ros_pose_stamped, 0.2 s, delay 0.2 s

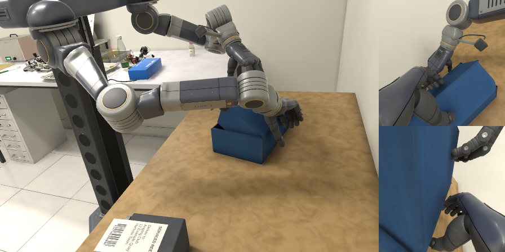R 660 -41 818, 29 15 -95, 0 99 16, 64, tips 15 7 125, 21 86 125, 4 86 125, -13 87 121, -27 89 109. L 524 15 917, 0 -21 -98, -92 38 -8, 64, tips 16 -7 124, 21 -86 125, 4 -86 125, -12 -87 122, -27 -89 109. Base. Camera 788 -777 1246, -45 77 -46, 89 45 -12
right_pose: {position: {x: 0.6602, y: -0.0408, z: 0.8182}, orientation: {x: 0.012, y: 0.986, z: 0.078, w: 0.145}}
right_gripper: {position: 0.0640}
right_thumb: {thumb_x: 0.0152, thumb_y: 0.0072, thumb_z: 0.1248}
right_index: {index_x: 0.0209, index_y: 0.0864, index_z: 0.1254}
right_middle: {middle_x: 0.0036, middle_y: 0.0860, middle_z: 0.1255}
right_ring: {ring_x: -0.0126, ring_y: 0.0868, ring_z: 0.1213}
right_little: {little_x: -0.0272, little_y: 0.0895, little_z: 0.1091}
left_pose: {position: {x: 0.5240, y: 0.0145, z: 0.9173}, orientation: {x: 0.550, y: -0.829, z: 0.088, w: 0.057}}
left_gripper: {position: 0.0643}
left_thumb: {thumb_x: 0.0158, thumb_y: -0.0067, thumb_z: 0.1245}
left_index: {index_x: 0.0215, index_y: -0.0863, index_z: 0.1253}
left_middle: {middle_x: 0.0044, middle_y: -0.0857, middle_z: 0.1252}
left_ring: {ring_x: -0.0123, ring_y: -0.0871, ring_z: 0.1221}
left_little: {little_x: -0.0273, little_y: -0.0890, little_z: 0.1093}
base: {forward: 0.0000, left: 0.0000, turn_left: 0.000}

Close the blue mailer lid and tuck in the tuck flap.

right_pose: {position: {x: 0.6603, y: -0.0410, z: 0.8178}, orientation: {x: 0.012, y: 0.986, z: 0.078, w: 0.145}}
right_thumb: {thumb_x: 0.0154, thumb_y: 0.0075, thumb_z: 0.1247}
right_index: {index_x: 0.0208, index_y: 0.0866, index_z: 0.1254}
right_middle: {middle_x: 0.0036, middle_y: 0.0858, middle_z: 0.1255}
right_ring: {ring_x: -0.0126, ring_y: 0.0866, ring_z: 0.1213}
right_little: {little_x: -0.0270, little_y: 0.0896, little_z: 0.1094}
left_pose: {position: {x: 0.5268, y: 0.0138, z: 0.9130}, orientation: {x: 0.548, y: -0.829, z: 0.097, w: 0.052}}
left_gripper: {position: 0.0641}
left_thumb: {thumb_x: 0.0147, thumb_y: -0.0074, thumb_z: 0.1245}
left_middle: {middle_x: 0.0044, middle_y: -0.0864, middle_z: 0.1252}
left_ring: {ring_x: -0.0123, ring_y: -0.0872, ring_z: 0.1221}
base: {forward: 0.0000, left: -0.0001, turn_left: 0.000}
